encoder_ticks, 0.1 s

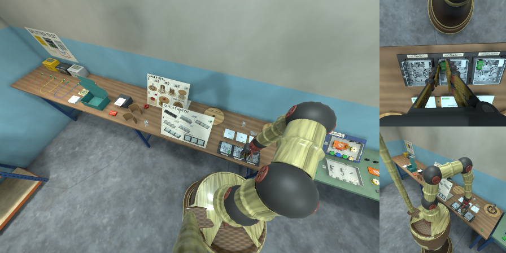R joints 35 12 65 91 0 12 -17, 361 -230 894, 0 0 -100, 30 95 0, 16. Torso joints 409. Base. Camera 43 190 1884, 50 1 -87, 3 -100 0
2446,2181,2793,3082,2046,2181,1851,16,409,0,0,2048

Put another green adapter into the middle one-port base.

2446,2181,2794,3082,2045,2180,1853,32,409,0,0,2048
